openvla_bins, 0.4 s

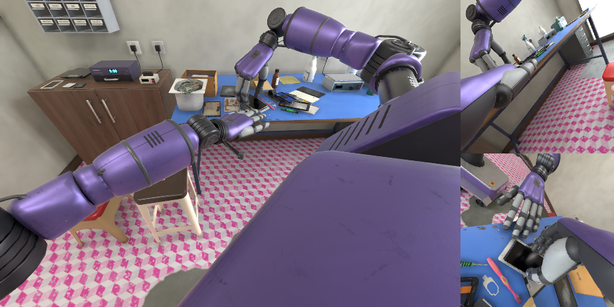R 111 -303 906, -1 61 79, -78 49 -39, 59, tips 24 37 218, 42 120 219, 11 124 220, -18 75 98, -39 74 89. L 74 -40 816, 22 47 86, -50 81 -32, 52, tips 97 -182 130, 46 -250 171, 7 -269 177, -31 -254 171, -70 -215 149. Camera 1120, 1 -74 -68

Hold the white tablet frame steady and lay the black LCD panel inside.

128 133 127 127 128 128 67 128 128 128 128 128 128 128 128 128 128 128 128 128 128 128 128 128 129 128 128 128 77 128 128 128 128 128 128 128 129 129 128 128 128 128 128 128
